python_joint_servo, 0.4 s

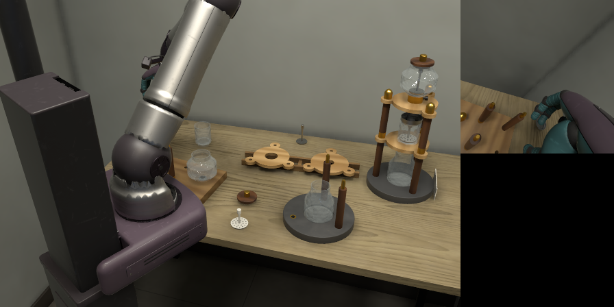R joints -6 42 51 96 -3 31 -52, 371 421 246, -1 0 -100, -12 99 0, 38, tips 15 20 124, 24 73 125, 7 73 125, -10 40 66, -22 39 60. Torso joints 672. Base. Camera -327 -701 848, 56 64 -52, 74 -68 -3
arm.servo_j([-0.110, 0.726, 0.889, 1.682, -0.056, 0.536, -0.906])
arm.gripper.move(0.038)
arm.move_thumb(0.015, 0.020, 0.124)
arm.move_index(0.024, 0.073, 0.125)
arm.move_middle(0.007, 0.073, 0.125)
arm.move_ring(-0.010, 0.040, 0.066)
arm.move_little(-0.022, 0.039, 0.060)
torso.move(0.672)
base.move(0.000, 0.000, 0.000)

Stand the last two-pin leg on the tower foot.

arm.servo_j([-0.315, 0.846, 0.783, 1.586, -0.119, 0.455, -0.844])
arm.move_index(0.023, 0.073, 0.125)
arm.move_ring(-0.010, 0.040, 0.065)
arm.move_little(-0.021, 0.039, 0.059)
